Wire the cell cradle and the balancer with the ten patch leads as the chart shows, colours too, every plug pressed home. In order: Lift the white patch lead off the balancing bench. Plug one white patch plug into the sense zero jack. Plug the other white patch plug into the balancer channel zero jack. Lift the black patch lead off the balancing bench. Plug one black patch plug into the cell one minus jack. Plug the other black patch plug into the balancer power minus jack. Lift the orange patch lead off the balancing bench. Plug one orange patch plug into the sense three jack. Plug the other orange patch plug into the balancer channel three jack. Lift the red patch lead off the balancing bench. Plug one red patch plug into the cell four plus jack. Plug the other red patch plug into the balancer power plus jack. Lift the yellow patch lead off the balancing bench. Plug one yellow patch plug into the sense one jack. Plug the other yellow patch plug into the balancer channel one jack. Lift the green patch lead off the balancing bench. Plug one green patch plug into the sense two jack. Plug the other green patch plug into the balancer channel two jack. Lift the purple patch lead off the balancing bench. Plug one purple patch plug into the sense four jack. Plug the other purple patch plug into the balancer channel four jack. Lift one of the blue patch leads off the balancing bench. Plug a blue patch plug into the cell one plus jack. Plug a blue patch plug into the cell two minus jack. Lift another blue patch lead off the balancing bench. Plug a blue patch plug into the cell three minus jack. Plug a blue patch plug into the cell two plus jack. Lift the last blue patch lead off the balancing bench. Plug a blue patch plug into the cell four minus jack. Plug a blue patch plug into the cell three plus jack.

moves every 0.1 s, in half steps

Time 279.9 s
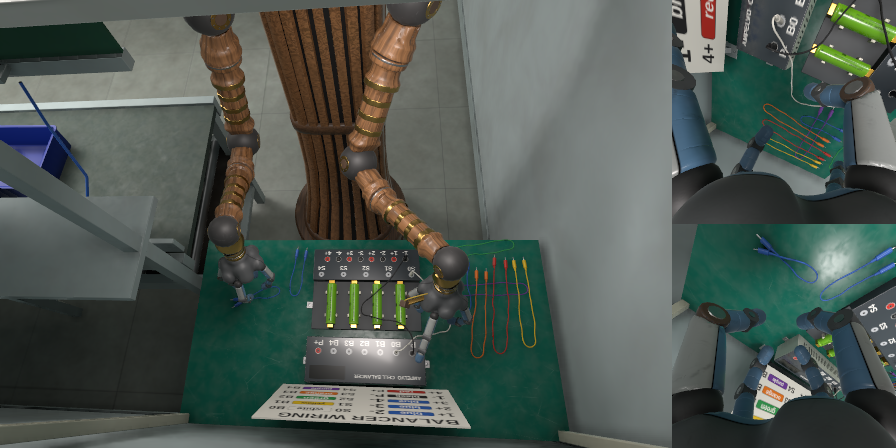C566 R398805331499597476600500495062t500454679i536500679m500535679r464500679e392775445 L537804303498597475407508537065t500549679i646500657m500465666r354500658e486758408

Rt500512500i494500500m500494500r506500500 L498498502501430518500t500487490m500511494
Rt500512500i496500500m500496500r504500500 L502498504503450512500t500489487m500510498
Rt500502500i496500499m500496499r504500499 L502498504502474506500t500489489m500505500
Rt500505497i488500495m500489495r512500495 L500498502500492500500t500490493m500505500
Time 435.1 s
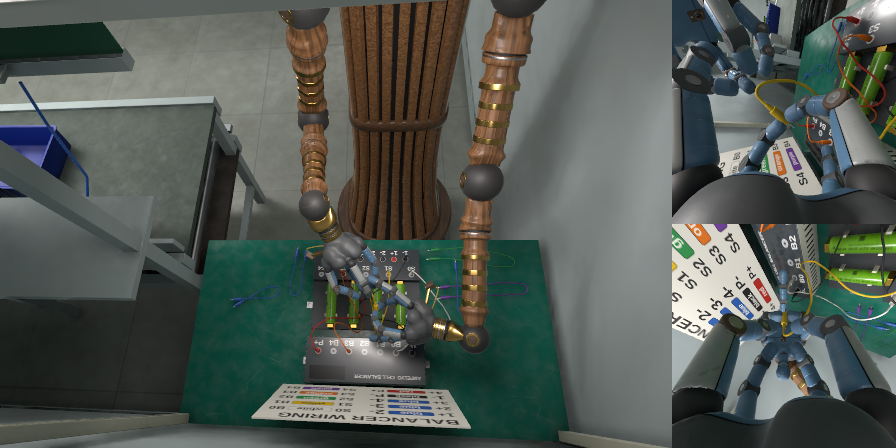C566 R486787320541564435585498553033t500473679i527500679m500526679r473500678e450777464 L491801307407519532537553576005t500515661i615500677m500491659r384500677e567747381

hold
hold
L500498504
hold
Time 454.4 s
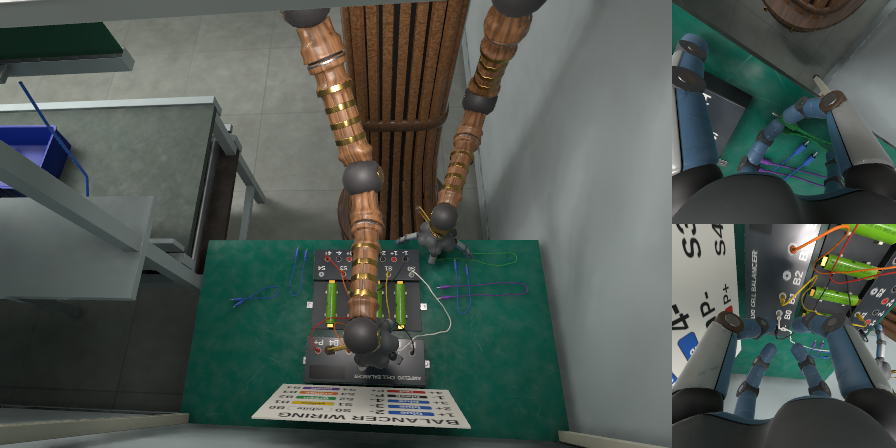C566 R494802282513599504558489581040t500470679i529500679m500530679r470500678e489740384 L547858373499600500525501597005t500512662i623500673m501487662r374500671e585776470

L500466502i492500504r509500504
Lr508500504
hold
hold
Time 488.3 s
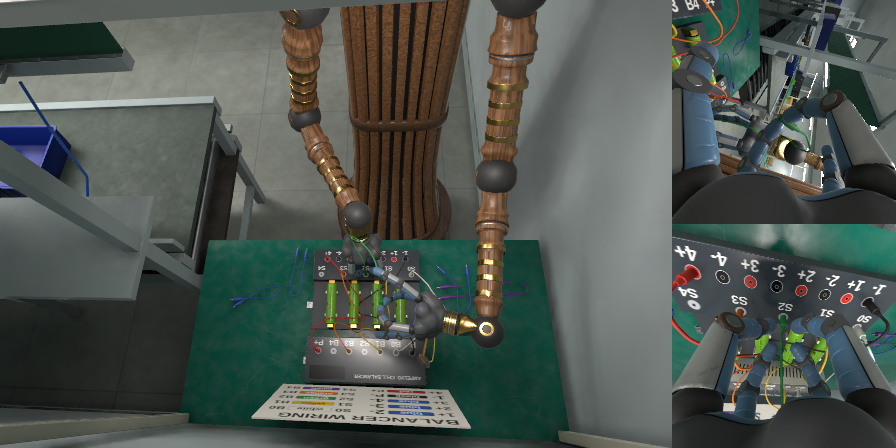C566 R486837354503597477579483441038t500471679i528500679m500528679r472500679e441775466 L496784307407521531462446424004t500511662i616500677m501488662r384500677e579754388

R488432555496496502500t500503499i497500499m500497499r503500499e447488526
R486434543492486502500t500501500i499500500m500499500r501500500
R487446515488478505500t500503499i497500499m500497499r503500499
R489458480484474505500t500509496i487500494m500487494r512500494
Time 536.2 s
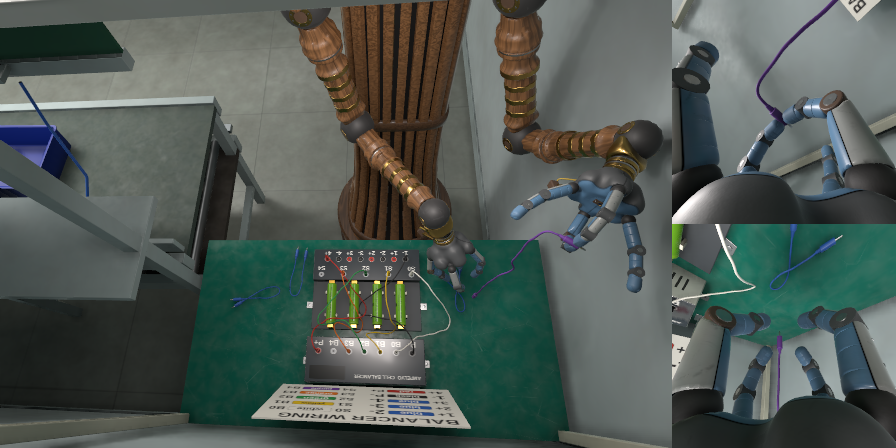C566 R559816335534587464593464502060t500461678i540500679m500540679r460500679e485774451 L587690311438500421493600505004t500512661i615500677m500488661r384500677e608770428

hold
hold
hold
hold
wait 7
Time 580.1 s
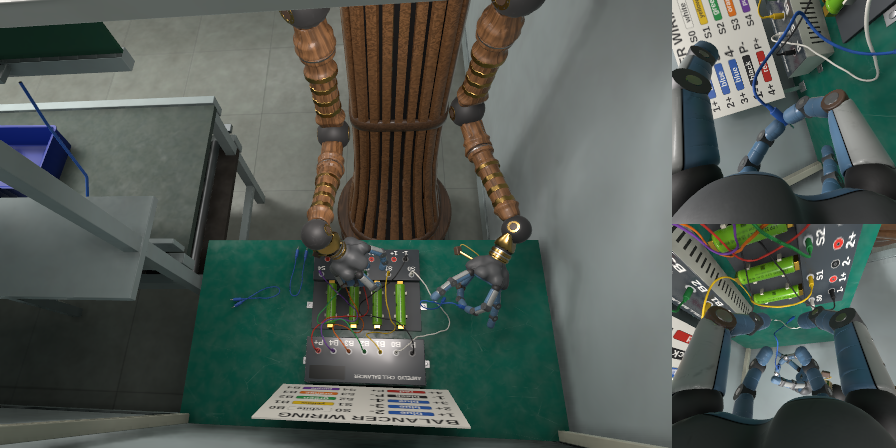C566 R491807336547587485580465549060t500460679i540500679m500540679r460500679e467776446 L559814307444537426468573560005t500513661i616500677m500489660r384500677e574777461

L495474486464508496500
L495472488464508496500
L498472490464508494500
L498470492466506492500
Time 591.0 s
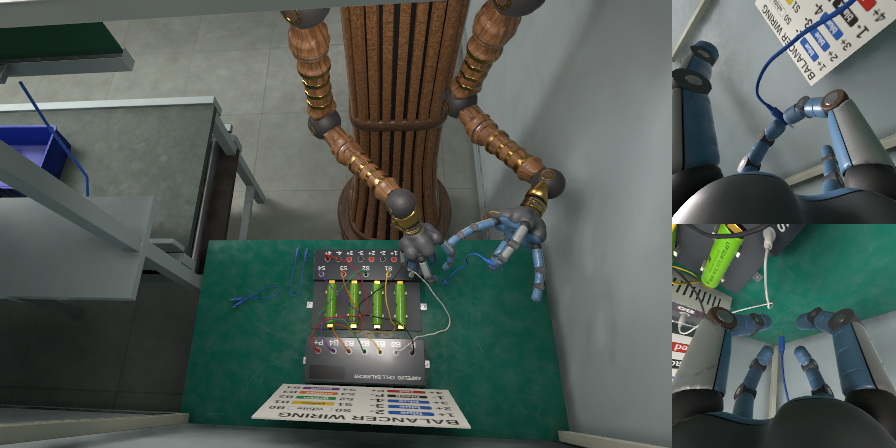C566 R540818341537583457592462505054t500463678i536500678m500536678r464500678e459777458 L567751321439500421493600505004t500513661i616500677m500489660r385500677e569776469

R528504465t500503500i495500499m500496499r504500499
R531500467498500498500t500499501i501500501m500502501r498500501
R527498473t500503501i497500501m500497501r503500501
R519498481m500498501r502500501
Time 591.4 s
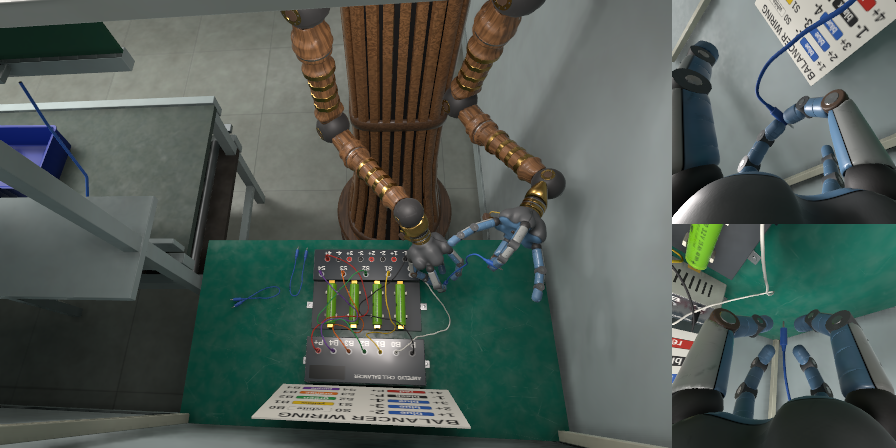C566 R547819333538581455592460506049t500466679i533500678m500534678r466500678e467777454 L567751321439500421493600505004t500513661i616500677m500489660r385500677e569776469

R510498490t500505500i496500501m500497501r503500501
Rt500503499i497500499m500497499r503500499
Rt500507497i490500496m500491496r510500496
Rt500503500i497500500m500496500r504500500 L498498502
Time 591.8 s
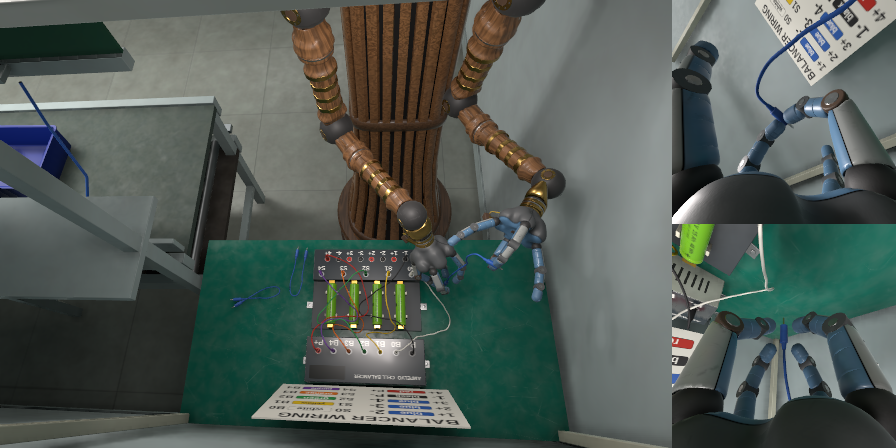C566 R548819332538581455592460506038t500471678i528500678m500529678r471500678e468776452 L567751321439500421493600505004t500513661i616500677m500489660r385500677e569776469

Rt500503501i497500501r502500501
Rt500502502i499500502m500500502r501500502
Rt500504501i496500501m500497501r503500501
Rt500505500i495500500m500496500r505500500
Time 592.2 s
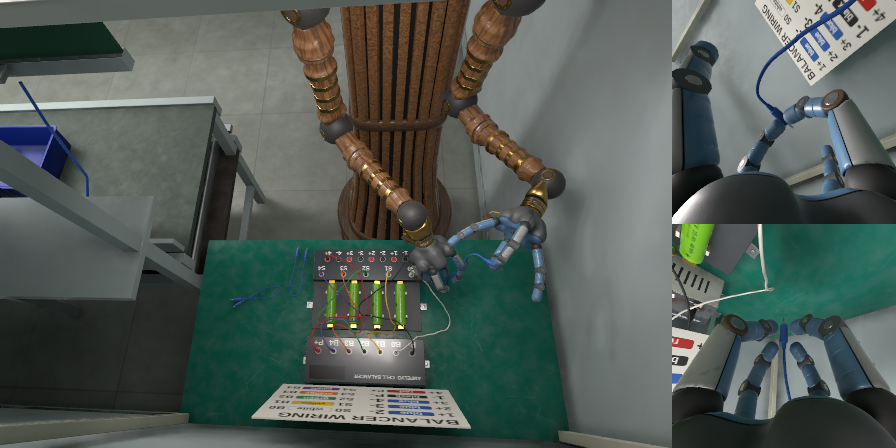C566 R548819332538581455592460506031t500476679i525500679m500526679r475500679e468776452 L567751321439500421493600505004t500513661i616500677m500489660r385500677e569776469

Rt500506500i494500500m500495500r505500500
Rt500506500i494500500m500495500r505500500
Rt500506500i494500500m500495500r505500500
Rt500506500i494500500m500495500r506500500
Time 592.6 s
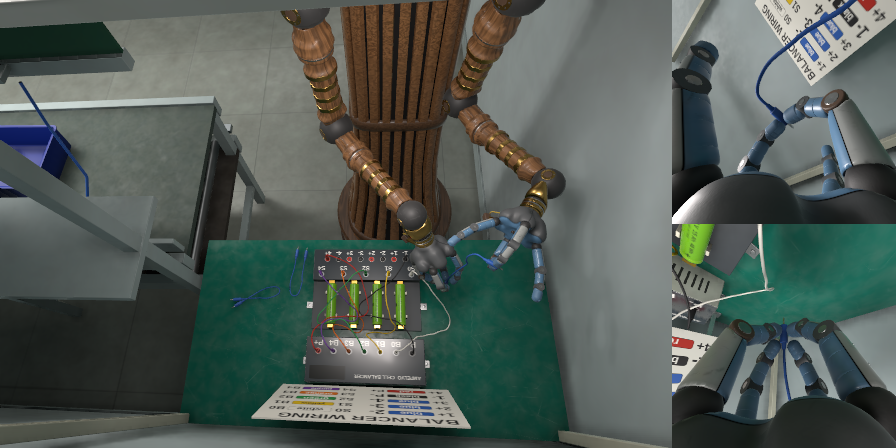C566 R548819332538581455592460506018t500483679i518500680m500521679r480500679e468776453 L567751321439500421493600505004t500513661i616500677m500489660r385500677e569776469

Rt500506500i494500500m500494500r506500500
Rt500506500i493500500m500494500r506500500
Rt500506499i493500499m500499499r501500499
Rt500504497i493500496m500493496r507500496
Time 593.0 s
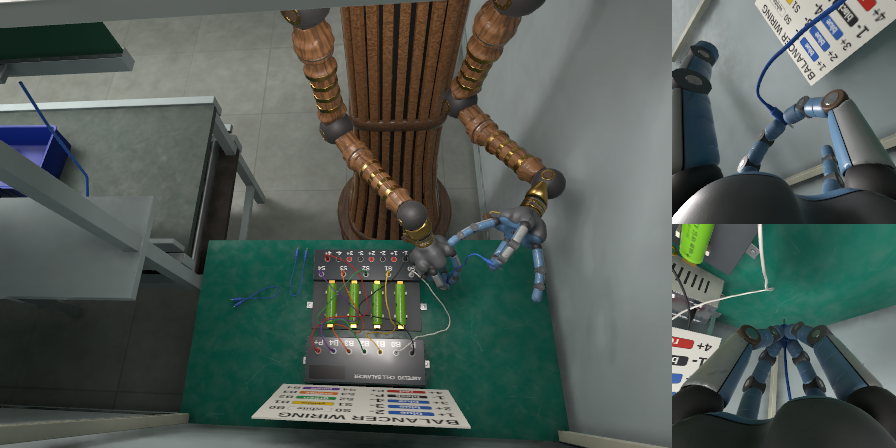C566 R548819332538581455592460506010t500488680i513500681m500518680r484500680e468776453 L567751321439500421493600505004t500513661i616500677m500489660r385500677e569776469

Rt500508494i487500491m500486492r514500492
Rt500511492i482499487m500479488r520501488
Ri483500489m500481489
Rm499482489r518502489
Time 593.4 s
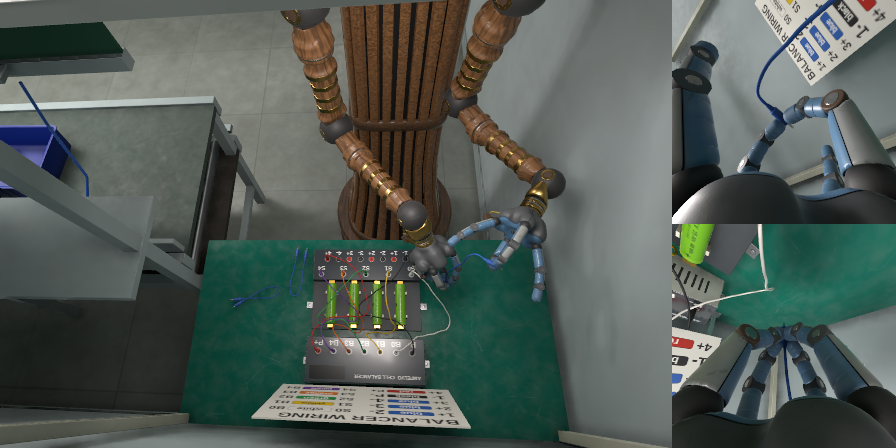C566 R548819332538581455592460506006t500490678i511500678m501516679r486499678e468776453 L567751321439500421493600505004t500513661i616500677m500489660r385500677e569776469

hold
Ri484501490
Rm498483490
hold
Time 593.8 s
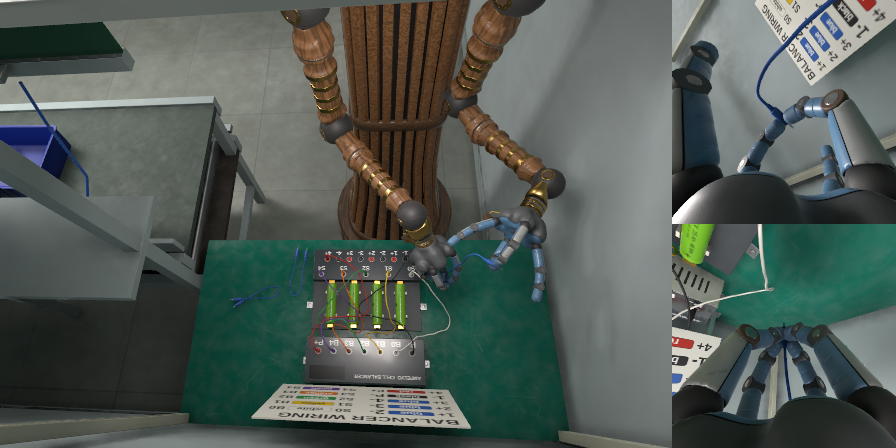C566 R548819332538581455592460506006t500490678i511500678m501516678r486499678e468776453 L567751321439500421493600505004t500513661i616500677m500489660r385500677e569776469

hold
hold
hold
R496498504
hold
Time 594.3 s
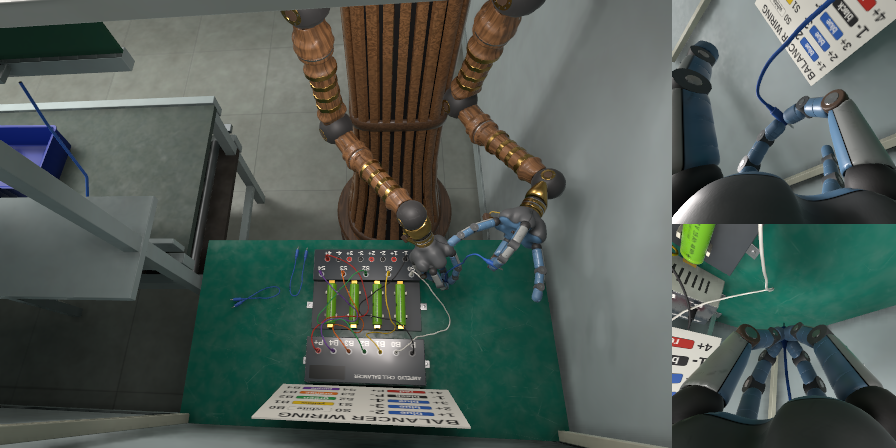C566 R548819332538581455592461506006t500490678i511500678m500516679r486499678e468777453 L567751321439500421493600505004t500513661i616500677m500489660r385500677e569776469

hold
Rt500510494m498482490r518503490
hold
Rt500511493i483501489m497480488r519503488
R500490502t500514491i478501485m497476484r524503484
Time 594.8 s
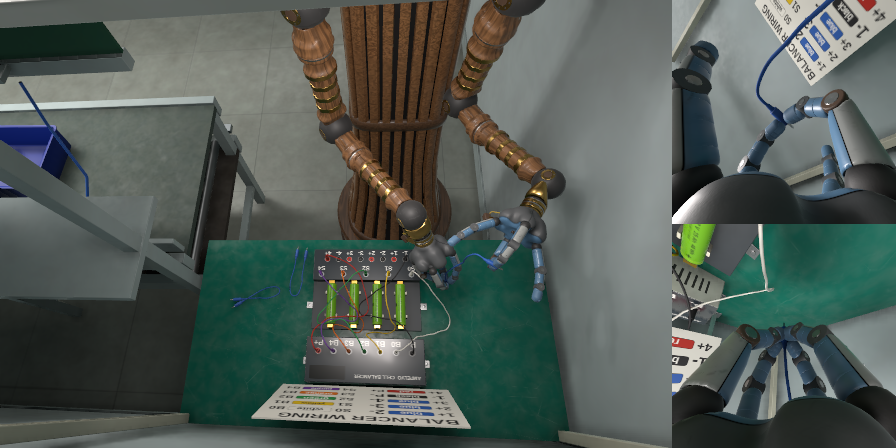C566 R548819332538581455592461506006t500490678i511500678m500516679r486499678e468777453 L567751321439500421493600505004t500513661i616500677m500489660r385500677e569776469

R498478502m497475484r525503484
R498480502r525504484
hold
hold
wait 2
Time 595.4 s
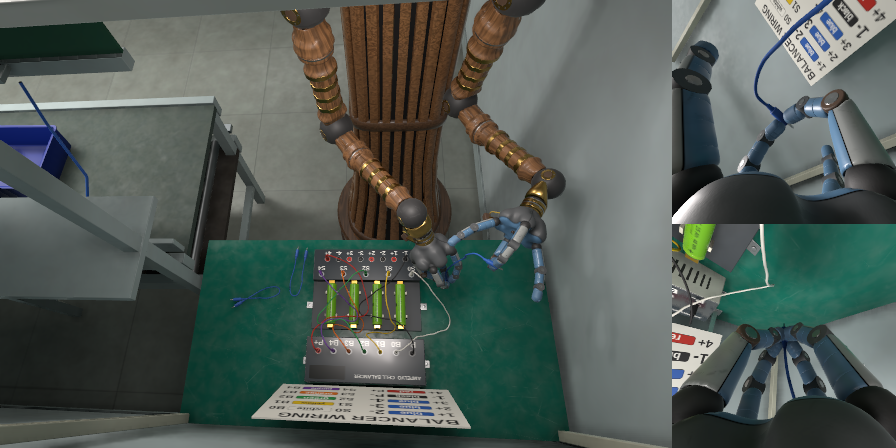C566 R548816332538581455592460506006t500490678i511500678m500516678r486499678e469776452 L567751321439500421493600505004t500513661i616500677m500489660r385500677e569776469

R496498502500502500500
R488498511502506500500 L490498504502502498500
R481498519504510502500 L480500507502504496500
R469496527508514502500 L472502505504506494500
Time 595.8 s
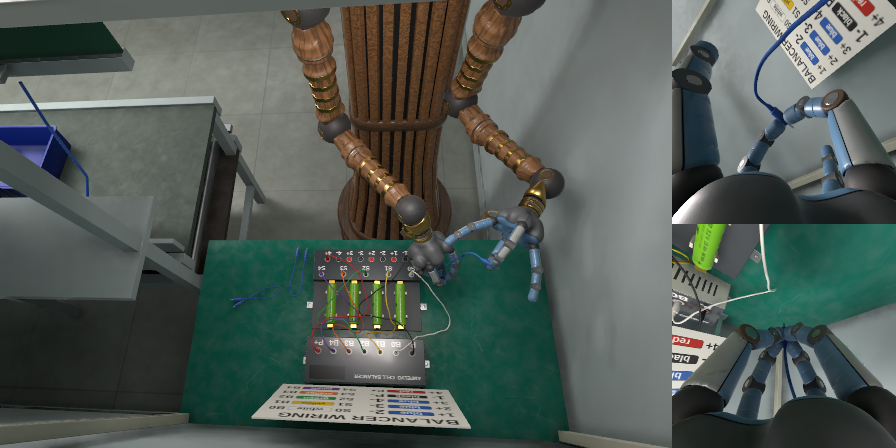C566 R545816335535582455592461500006t500490678i511500678m500516678r486499678e467777454 L564751321437502422495600506004t500513661i616500677m500489660r385500677e569776469

R462496536510518502500 L466504502506508492500
R456496540512520503500 L462510492507510488500
R452496542514522505500 L459516484507514486500
R452496542514522505500e468500509 L461524474509516484500
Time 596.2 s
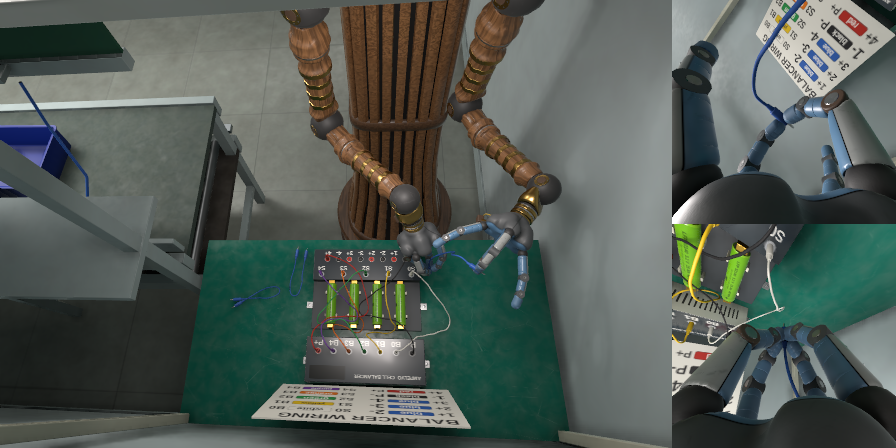C566 R534815343526587458591464481006t500490678i511500678m500516678r486499678e461777457 L555755319431512429505599512004t500513661i616500677m500489660r385500677e572776465

R452498542514522503500e468500507 L461534468511518481500
R450496546514524503500 L460542464511518481500
R450496544514524505500 L458550464511518479500
R452496544514524505500i478502486m496475484r525505484 L455556470513520479500
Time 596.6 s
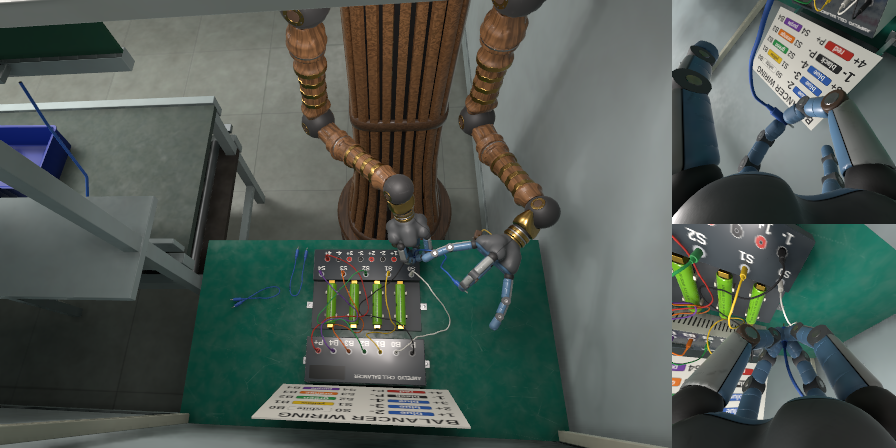C566 R524815353516592463587469462006t500490678i511500678m500516678r486499678e453777460 L546766310424528441522596518004t500513661i616500677m500489660r385500677e580777452

R450498544514522505500t500515490i477500484m500476484r524501484 L453564476513518481500
R452508542514522503500 L453574484511516481500
R456520540514522503500 L452582492509516482500
R465536532510516504500 L460588496509514484500
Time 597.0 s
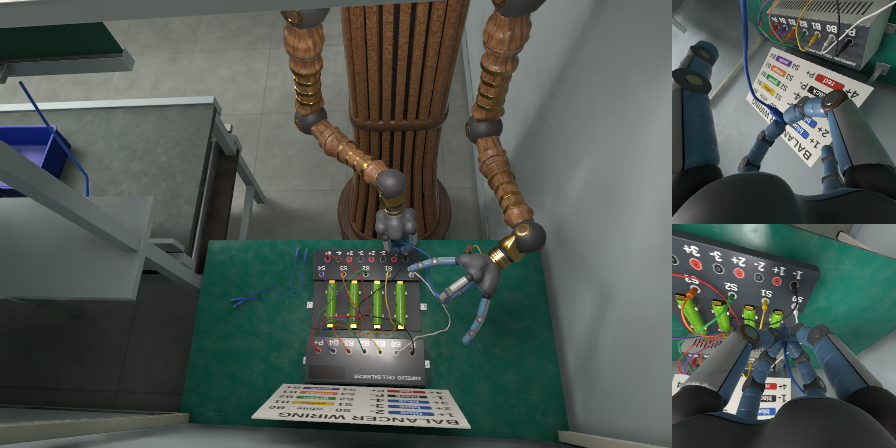C566 R513818362508595470580476445006t500490678i511500678m501515678r486499678e448776464 L535785307422543454537590521004t500513661i616500677m500489660r385500677e584776442

R477548521508510502500 L472592497507510488500
R489554513 L486588495506508490500
R496556506502502502500 L494580494504506492500
R498558502 L498570498
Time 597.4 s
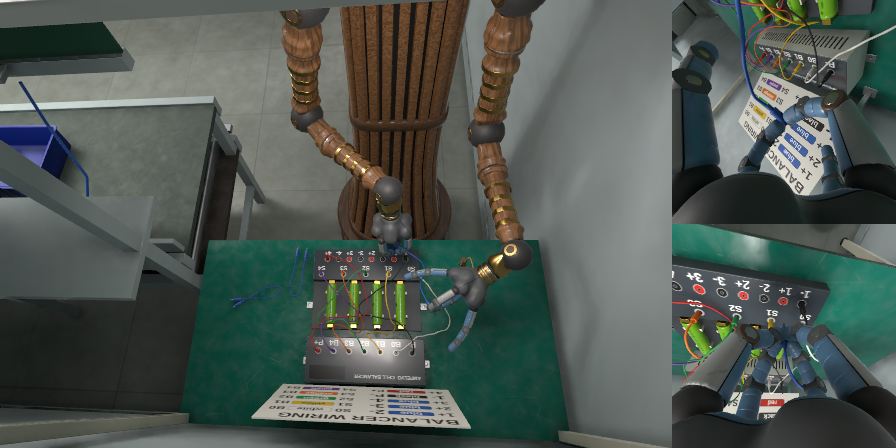C566 R511831364506596473578479442006t500490678i511500678m501515678r486499678e444776466 L532804306422549461544587522004t500513661i616500677m500489660r385500677e585776438

R500556502e490498498 L500560502
R500546504 L502546502
R498534504 L500534504
R498518502 L500518502
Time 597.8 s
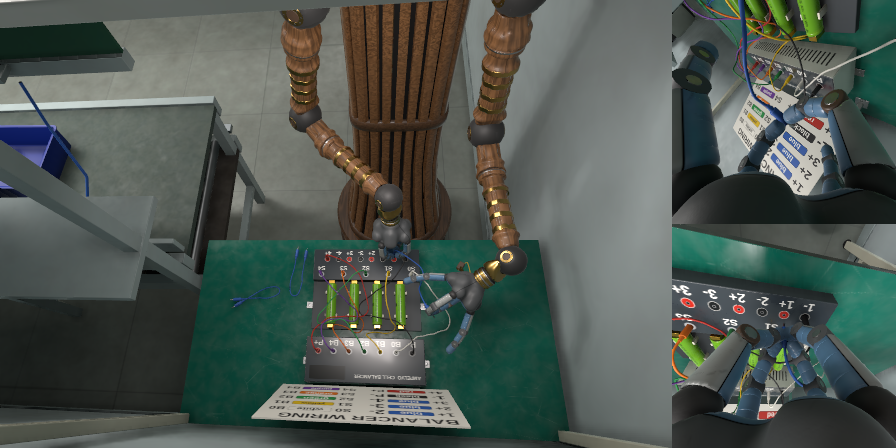C566 R511841364506596473578479442006t500490678i511500678m501515678r486499678e443776466 L532814306422549461544587522004t500513661i616500677m500489660r385500677e585776438

hold
hold
L498498504
hold
hold
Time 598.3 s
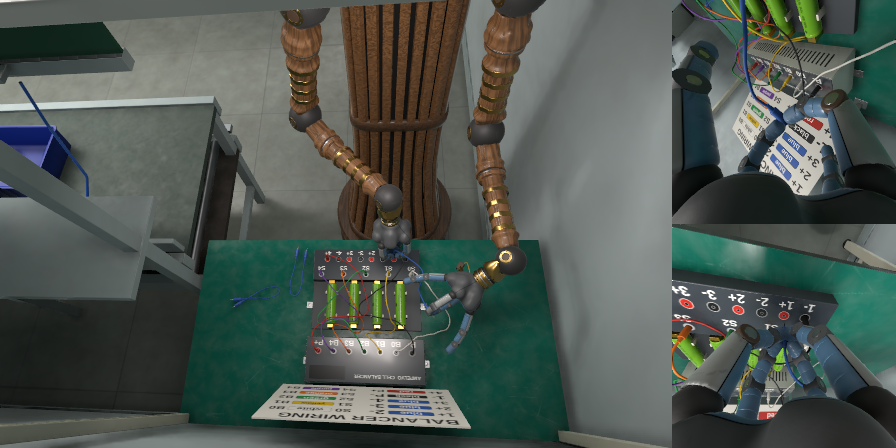C566 R511841364506596473578479442006t500490678i511500678m501515678r486499678e443776466 L532815306423550460544587522004t500513661i616500677m500489660r385500677e585776438

hold
hold
R500508502502500500500
R502518502504500502500
R502520502
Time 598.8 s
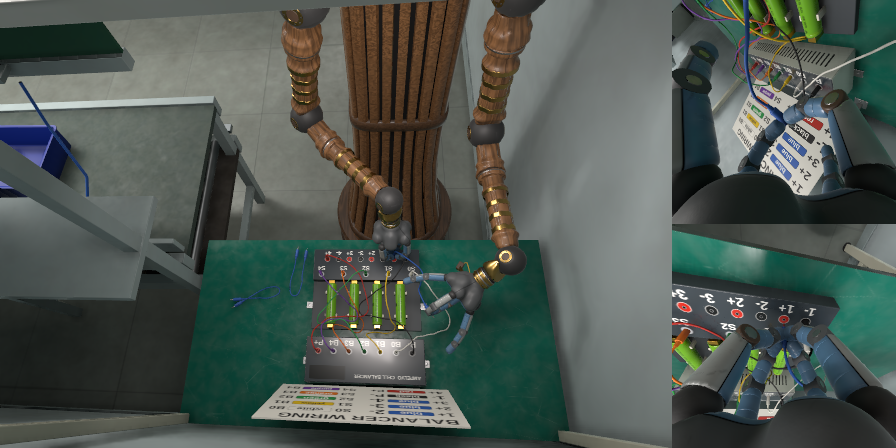C566 R511843364505597475578480441006t500490678i511500678m501515678r486499678e444776465 L532815306423550460544587522004t500513661i616500677m500489660r385500677e585776438

R502514502502500502500
R500510502 L500498502
R498508502
R498508502
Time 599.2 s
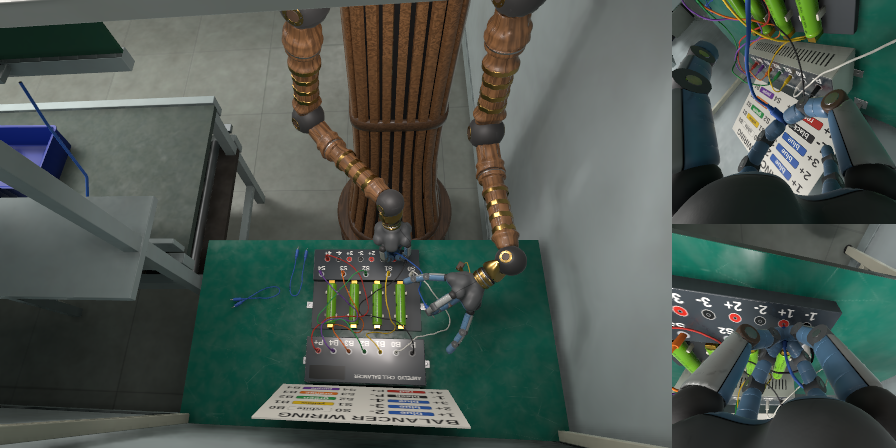C566 R511846364505597476579481441006t500490678i511500678m501515678r486499678e445776465 L532815306423550460544587522004t500513661i616500677m500489660r385500677e585776438

R498508502
R500506502
hold
hold
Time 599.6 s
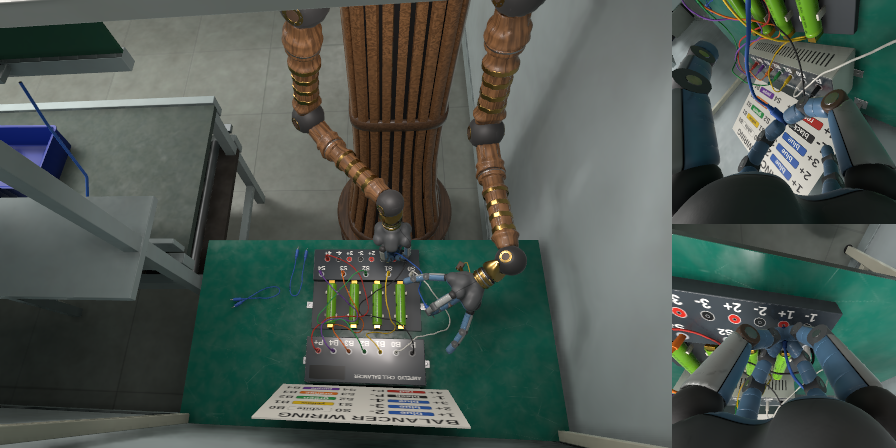C566 R511846364505597475579481441006t500490677i510500678m501516678r486499678e445776465 L532815306423550460544587522004t500513661i616500677m500489660r385500677e585776438

R498504502500500498500
R498506502500500496500
R498504502500500496500
hold
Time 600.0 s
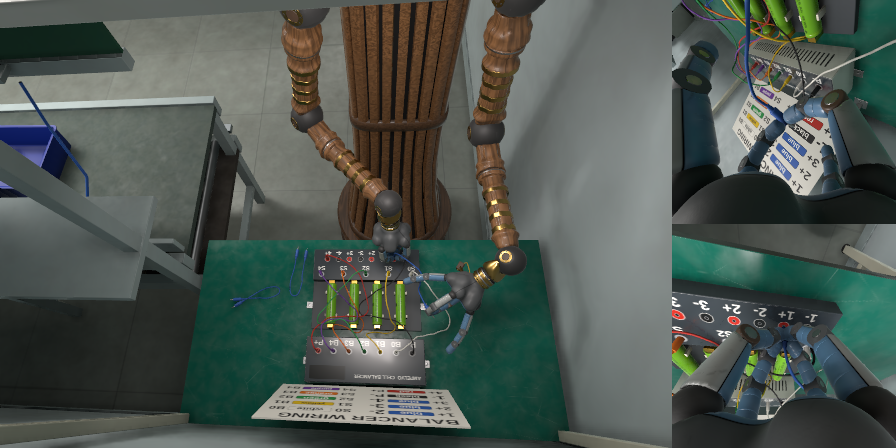C566 R511847364507597475578479441006t500490677i511500678m501516678r486499678e444776465 L532815306423550460544587522004t500513661i616500677m500489660r385500677e585776438

hold
R500502502
R500506502t500519488i471500479m499470480r530501480
R500512502t500520486i470500477m499469478r531501478
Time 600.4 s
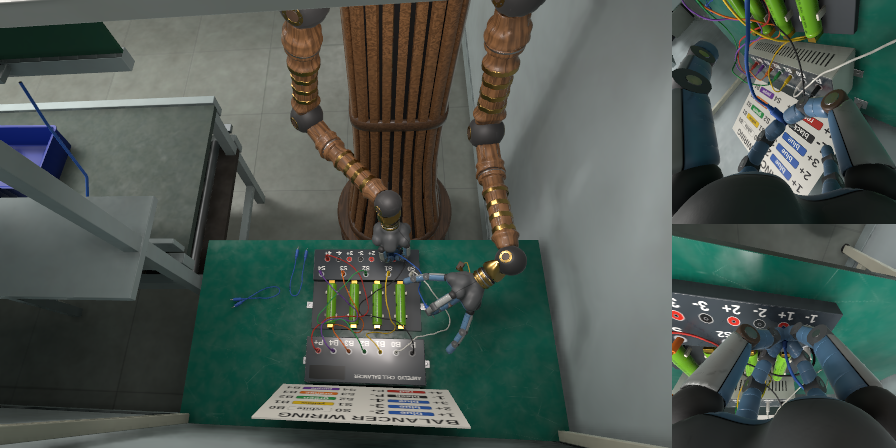C566 R511847364507597475578479441005t500491677i510500678m501516678r486499678e444776465 L532814306423550460544587522004t500513661i616500677m500489660r385500677e585776438

R500516502
R500518500
R500516500
hold
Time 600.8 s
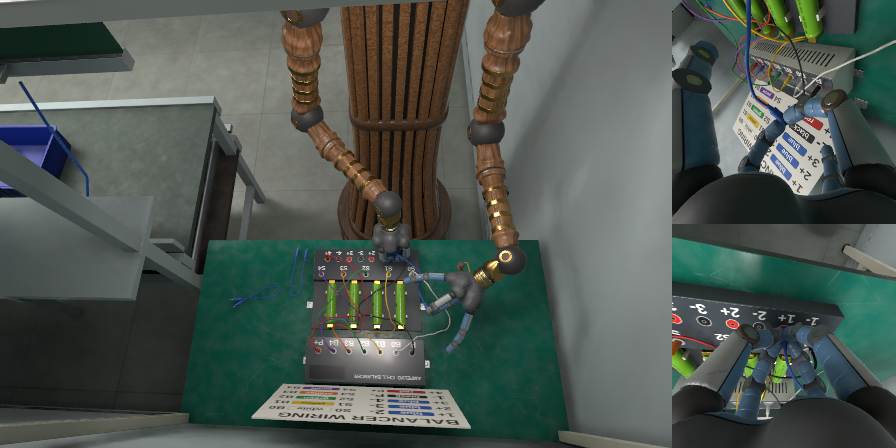C566 R511849364507597475578479441005t500491677i510500678m501516678r486499678e445776465 L532815306423550460544587522004t500513661i616500677m500489660r385500677e585776438

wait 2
Rt500514490i477500483m499475483r524501483
Rt500498497i496500494m499493494r506501494
Rt500485501i513500500m499508500r490501500
Rt500483503i517501502m499512502r487502502
Rt500484504i518501504m499513503r486502503
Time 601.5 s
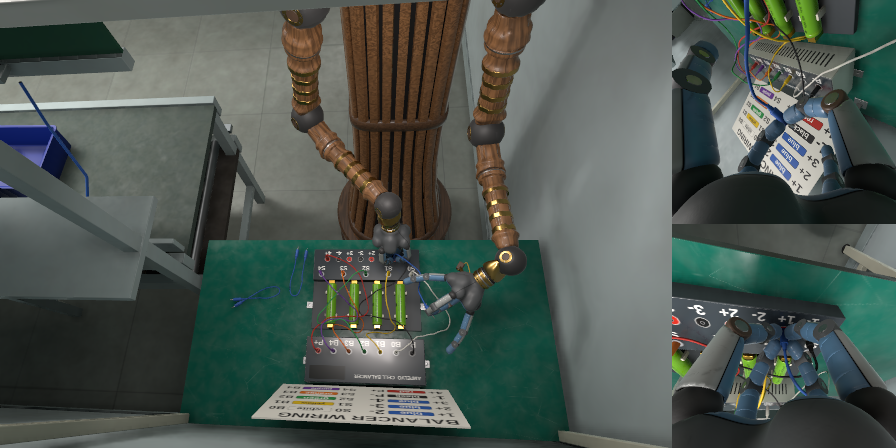C566 R511850364507597475578479441022t500479678i519500677m500520677r480499677e445776465 L532815306423550460544587522004t500513661i616500677m500489660r385500677e585776438

Rt500494501i509500502m500511502r492501502
Rr498500500
Ri499500500m500505501
R500496502r501500500
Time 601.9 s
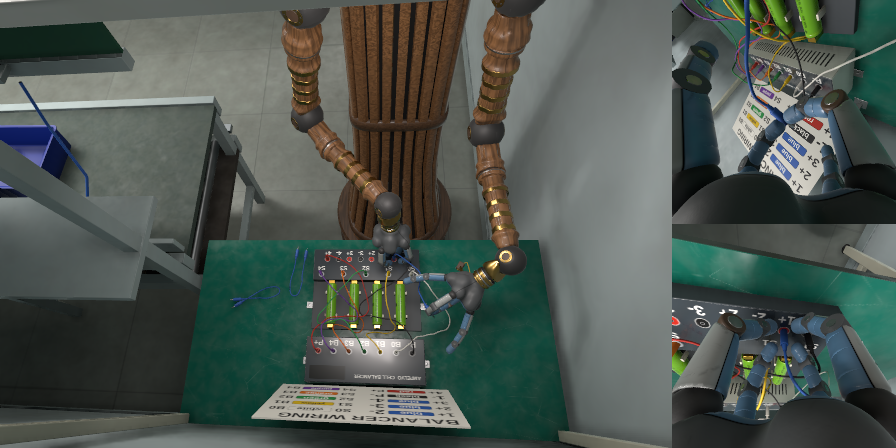C566 R511850364507597475578479441037t500473678i528500679m500530679r473500679e444776465 L532814306423550460544587522004t500513661i616500677m500489660r385500677e585776438

R500492502m500502501
R500488502m500501501
R500486502t500498500i502500500m500502501r498500500
R500480502
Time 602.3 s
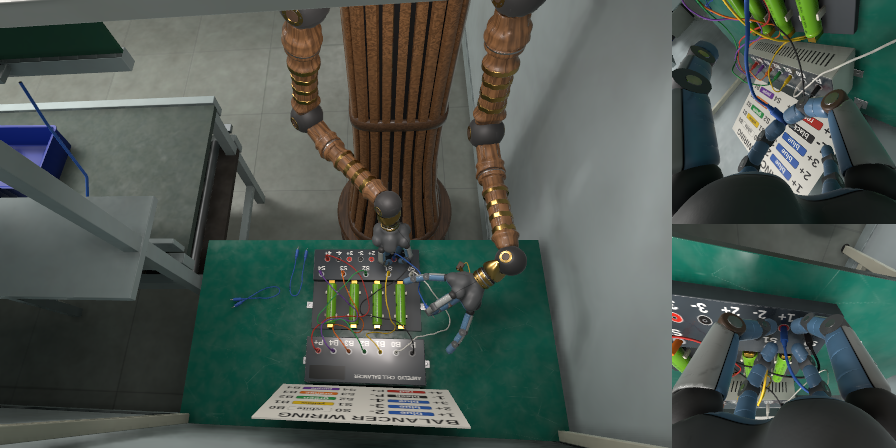C566 R511848364507597475578479441039t500472679i527500679m500531680r473500679e444776466 L532815306423550460544587522004t500513661i616500677m500489660r385500677e585776438

R500470502m500502500
R500456506t500497500i503500500m500504500r496500500
R499448514t500498500i502500500m500503499r498500500
R496440536t500495500i505500500m500505499r495500500
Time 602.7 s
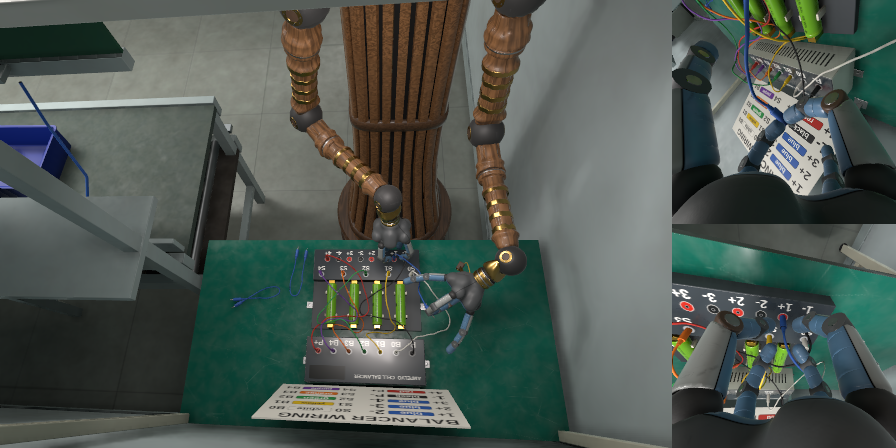C566 R511839366507597475578479441045t500469679i530500679m500533679r469500679e443776466 L532815306423550460544587522004t500513661i616500677m500489660r385500677e585776438

R493434556t500501500i498500500m500497499r502500500e461492516
R486436555496494502500t500505500i496500500m500495500r505500500e453490516 L492500506506502502500
R482440541492484504500t500505500i495500500m500496500r505500500e453488516 L482506511512504503500
R482452511486478505500t500504500m500495500 L473510513518508507500
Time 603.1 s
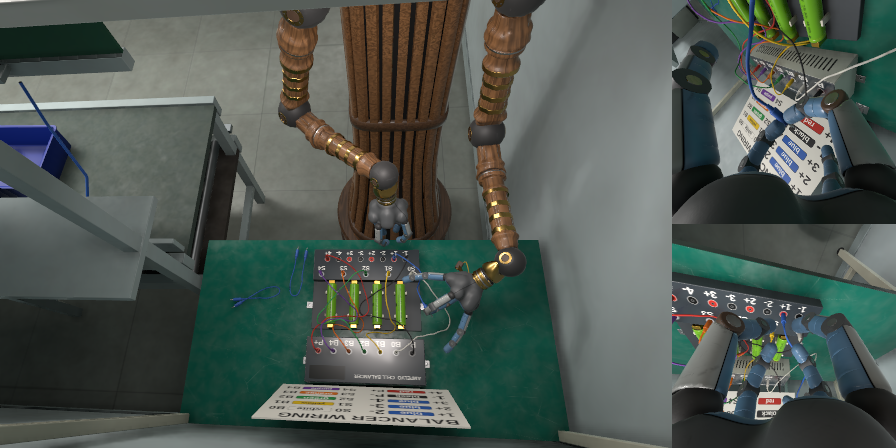C566 R508824376507596472582478446039t500472679i528500679m500531679r472500679e433773471 L531815307421550464543586526004t500513661i616500677m500489660r385500677e585775437

R485466481482474505500i497500499m500497499r503500499 L467510518524512509500
R484474467482472507500t500505497i491500496m500491496r509500496 L465510522529512511500
R482474467480472507500t500499500i499500500m500499500r501500500 L467506524529512513500e518490459
R483472469478472507500t500499501i502500501m500500501r498500501 L467502526529514513500
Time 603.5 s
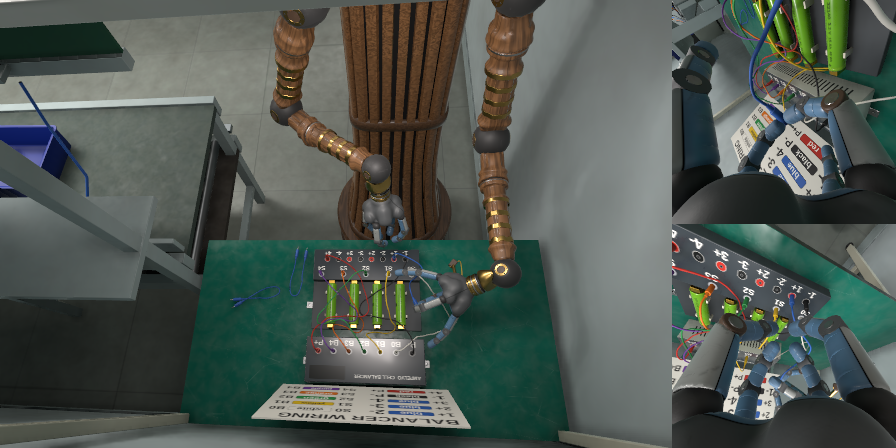C566 R505817369510591461592476468030t500475677i522500677m500525677r478500677e427771471 L522818312415549482539583540004t500513661i616500677m500489660r385500677e588774429

R482470467478472507500 L469500523531514511500
R482472467478472505500 L467494524531514511500
R482472467478472505500 L471492521529512513500
R482472467480472505500 L473488519529512513500
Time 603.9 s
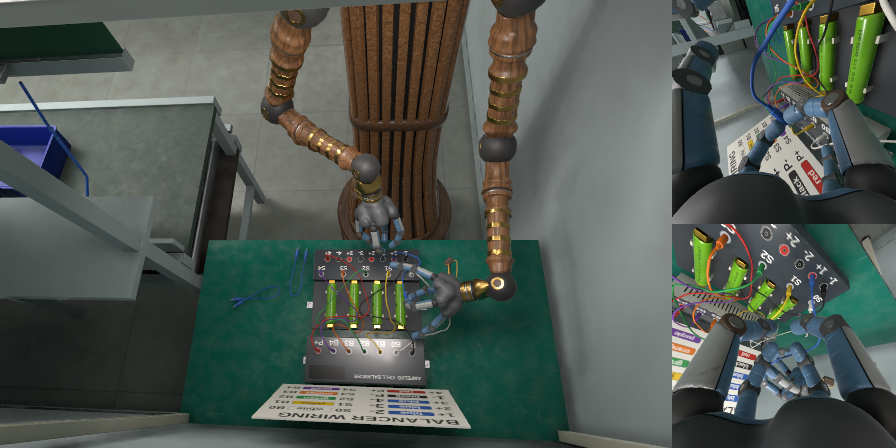C566 R501811361515585449597478493034t500473679i526500679m500527679r474500679e420769471 L515817318410543501536575555004t500513661i616500677m500489660r385500677e590771420

R484472467480472505500e460484492 L475484519529514513500
R482472467478472505500 L479482517529514513500
R482472467478472505500 L479480517529512511500
R482472467478472505500 L483476515529512511500
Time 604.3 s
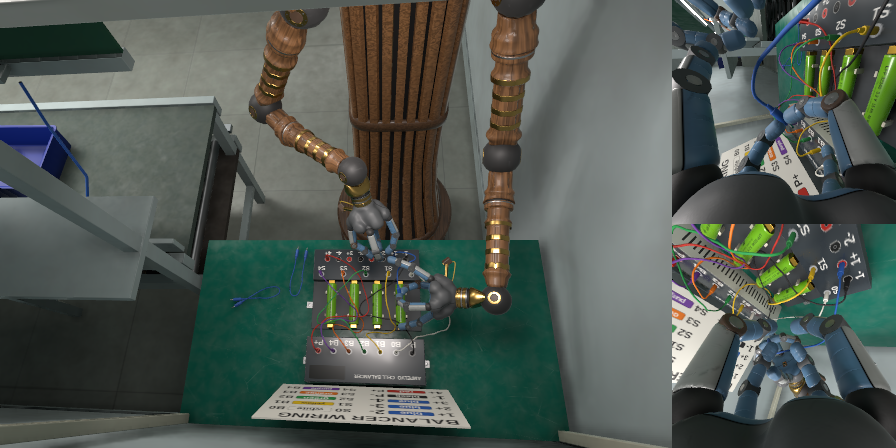C566 R498805353524578441597484518034t500473679i526500679m500527679r474500679e411765470 L510813322407532519536564568004t500513661i616500677m500489660r385500677e590767410

R482472467478470505500 L485474513527512513500
R482472465478470505500 L488476509523510511500
R484472465478472505500 L492480504518508507500
R496472464480474505500 L496486504510506504500
